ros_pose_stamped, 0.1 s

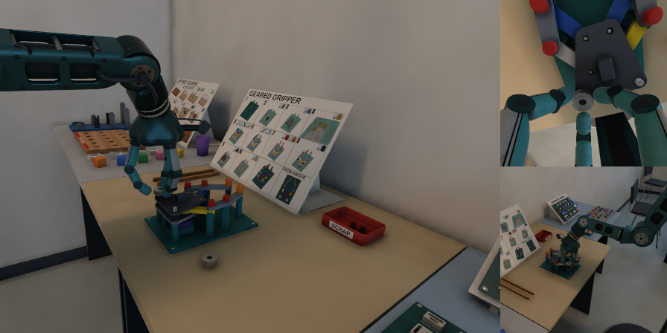R 483 96 88, 0 0 -100, -66 -75 0, 28, tips 0 -22 153, 19 11 152, -20 11 152. Base. Camera 333 -452 318, 53 79 -31, 84 -53 7
pose: {position: {x: 0.4831, y: 0.0958, z: 0.0882}, orientation: {x: 0.935, y: -0.354, z: 0.003, w: 0.001}}
gripper: {position: 0.0283}
thumb: {thumb_x: 0.0000, thumb_y: -0.0224, thumb_z: 0.1531}
index: {index_x: 0.0192, index_y: 0.0111, index_z: 0.1520}
middle: {middle_x: -0.0197, middle_y: 0.0114, middle_z: 0.1523}
base: {forward: 0.0000, left: 0.0000, turn_left: 0.000}

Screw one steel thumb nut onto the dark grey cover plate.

pose: {position: {x: 0.4842, y: 0.0959, z: 0.0892}, orientation: {x: 0.992, y: -0.126, z: 0.003, w: 0.001}}
gripper: {position: 0.0302}
thumb: {thumb_x: 0.0000, thumb_y: -0.0231, thumb_z: 0.1523}
index: {index_x: 0.0193, index_y: 0.0115, index_z: 0.1520}
middle: {middle_x: -0.0212, middle_y: 0.0125, middle_z: 0.1523}
base: {forward: 0.0001, left: 0.0000, turn_left: 0.000}
